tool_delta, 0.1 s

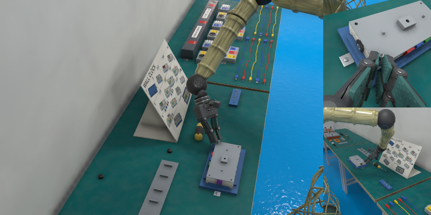R 222 1052 1260, 32 72 -61, -88 0 -47, 8. Base. Camera 1105, 0 58 81, 100 0 0

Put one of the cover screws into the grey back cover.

R500500500500500500492 B500500500
